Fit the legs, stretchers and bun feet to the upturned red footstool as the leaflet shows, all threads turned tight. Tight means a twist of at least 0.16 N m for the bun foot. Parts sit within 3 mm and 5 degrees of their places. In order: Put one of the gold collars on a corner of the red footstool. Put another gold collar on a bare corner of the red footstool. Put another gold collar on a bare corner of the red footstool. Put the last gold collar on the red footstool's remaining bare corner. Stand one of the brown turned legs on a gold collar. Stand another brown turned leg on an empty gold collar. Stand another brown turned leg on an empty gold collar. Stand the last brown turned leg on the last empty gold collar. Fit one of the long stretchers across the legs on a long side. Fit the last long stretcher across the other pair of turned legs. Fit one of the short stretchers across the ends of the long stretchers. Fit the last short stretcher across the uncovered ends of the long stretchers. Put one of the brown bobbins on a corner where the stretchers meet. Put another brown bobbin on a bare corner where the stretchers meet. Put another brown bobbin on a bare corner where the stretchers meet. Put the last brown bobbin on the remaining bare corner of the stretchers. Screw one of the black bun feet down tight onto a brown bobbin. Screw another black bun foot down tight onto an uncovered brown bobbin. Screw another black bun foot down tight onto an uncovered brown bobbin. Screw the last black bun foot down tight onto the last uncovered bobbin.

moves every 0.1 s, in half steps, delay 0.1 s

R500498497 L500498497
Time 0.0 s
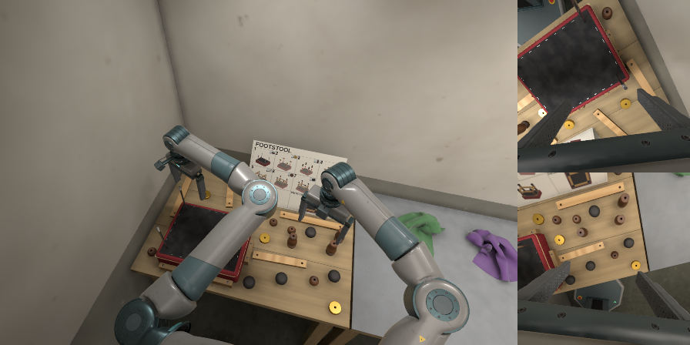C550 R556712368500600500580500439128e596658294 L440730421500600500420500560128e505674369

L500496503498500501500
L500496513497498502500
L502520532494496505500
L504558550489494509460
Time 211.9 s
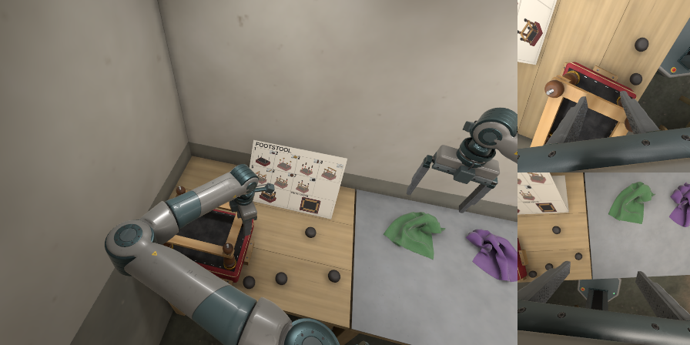C550 R630667367500600500590500457128e685612303 L496732381499600501538501408064e434655323

L611514427499452498500e536500555
L611516427499452498500e543500563
L610530426499452498500
L602548429499454498500
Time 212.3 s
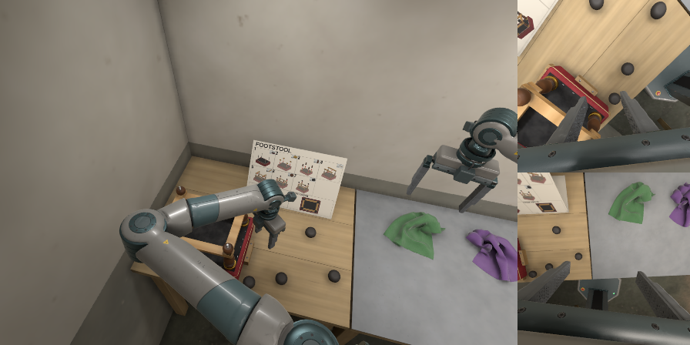C550 R630667367500600500590500457128e685613303 L514735369499600501563501422064e439655332

L584576438499464498500
L560600450499474498500
L534620465
L514630476e532546528
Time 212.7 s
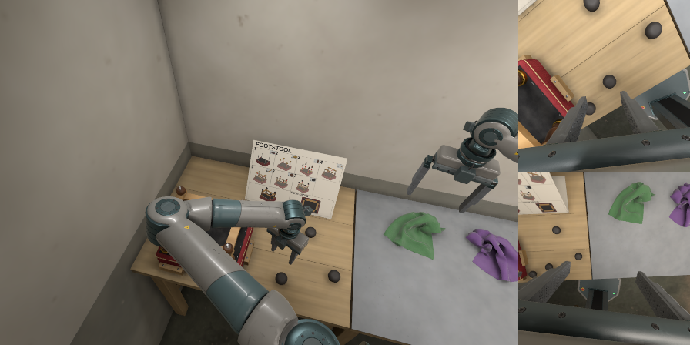C550 R630667367500600500590500457128e685613303 L529747359499600500579501438064e449659343

L503634482502498499500e531546524
L500632487
L500612490
L499588493
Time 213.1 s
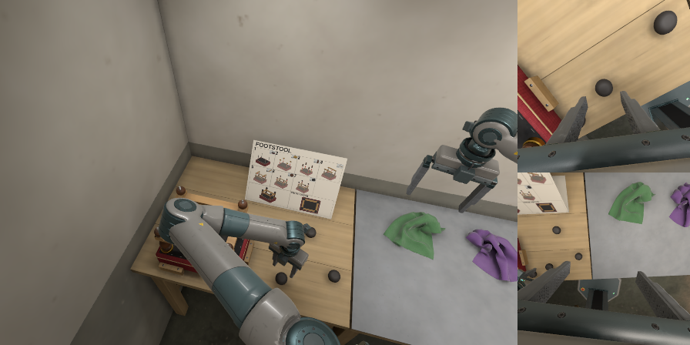C550 R630667367500600500590500457128e685613303 L531770356499600500580500441064e455668348

L499550496
L500522497
hold
hold
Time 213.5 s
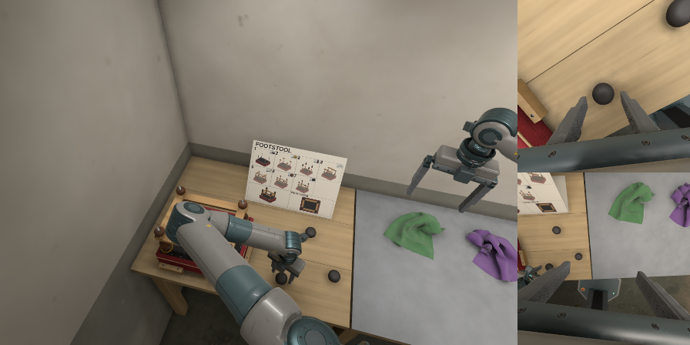C550 R630667367500600500590500457128e685613303 L531781356500600500580500441064e457673349

hold
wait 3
L500500500
hold
L500500500
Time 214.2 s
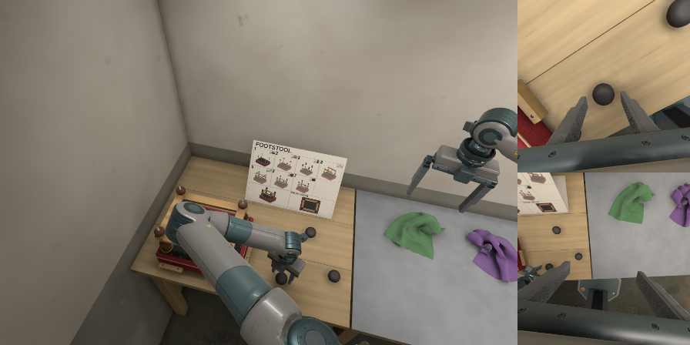C550 R630667367500600500590500457128e685613303 L531782356500600500580500441064e457673349

hold
hold
L500510497
L500522497
L500534497
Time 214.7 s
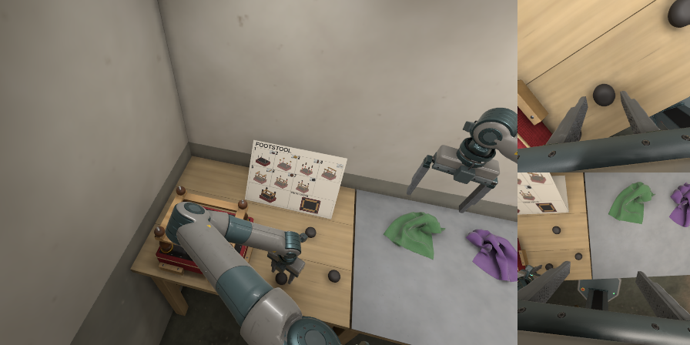C550 R630667367500600500590500457128e685613303 L531783356500600500580500440064e457673349

L500538497
L500538497
L502534496
L502522496
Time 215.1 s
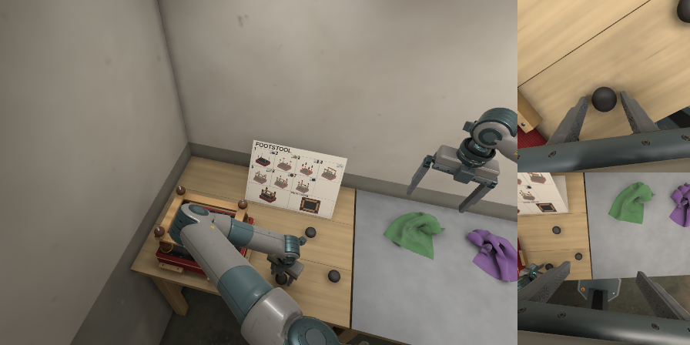C550 R630667367500600500590500457128e685613303 L531790356500600500580500440064e459676350

hold
hold
L500498497500500500460
L500498497500500500460
